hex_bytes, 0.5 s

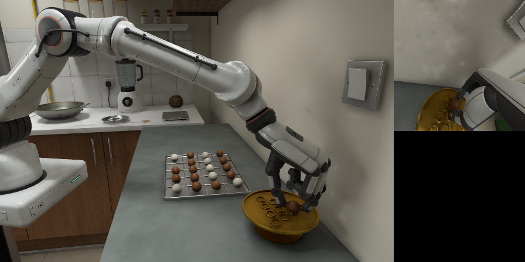R 215 317 491, 1 100 0, 92 0 -39, 18, tips 22 38 176, 22 92 178, 9 63 92, -14 60 82, -31 59 75. Base. Camera 397, 0 29 96, 100 2 0

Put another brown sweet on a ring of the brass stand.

8F45F167F7FB7F586ED837FE7EF8007F48238007F47FF87A8067E587C8077E1857800800800
